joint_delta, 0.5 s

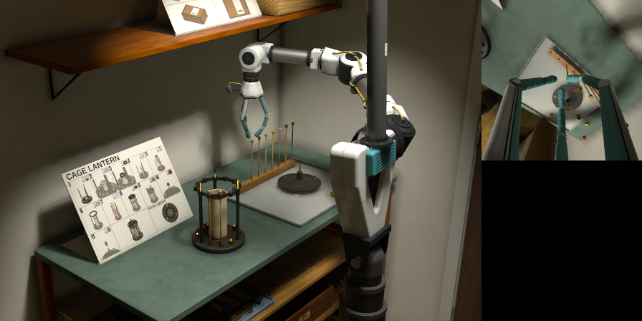R joints 119 43 -113 66 -72 92 -78, 648 -297 229, -1 1 -100, 12 -99 -1, 23, tips 0 -18 199, 16 9 199, -16 9 199. Torso joints 298. Base. Camera -776 1592 1108, 57 -73 -38, -79 -61 0

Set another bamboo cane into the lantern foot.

R474509497496485474486499t500500500i500500500m501500500 B500500500
